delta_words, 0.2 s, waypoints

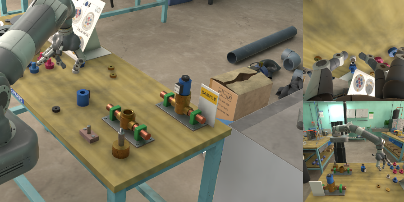R -292 857 1648, 3 97 23, -98 -2 20, 32, tips 0 -29 176, 30 123 158, 0 26 178, -30 123 158. Camera 932, 4 52 85, 100 -7 0

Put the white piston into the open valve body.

R right 1 up 5 away 7 tipaway 2 cw 15 tipleft 4 open 1t500499500i500501499m500500500r500501499
